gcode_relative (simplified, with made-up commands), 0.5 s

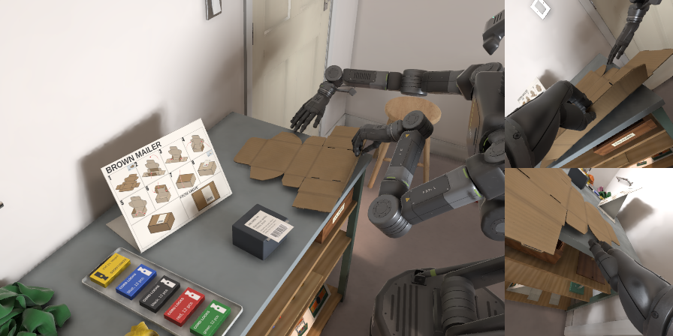R 594 -360 757, 9 17 -98, 46 87 19, 30, tips 55 104 75, 27 143 97, 5 153 102, -18 145 98, -39 119 90. L 397 -82 874, 32 -4 -95, -89 32 -32, 0, tips 16 -41 123, 21 -53 126, 3 -51 124, -12 -48 121, -27 -50 110. Base. Camera 388 1369 1831, 20 -78 -59, -97 -25 0

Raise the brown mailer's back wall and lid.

T1 G91 G1 X0.0 Y0.0 Z0.0 A0.0 B0.0 C0.0 S30.1
T2 G91 G1 X20.7 Y-2.5 Z65.2 A1.0 B9.2 C-0.1 S0.0
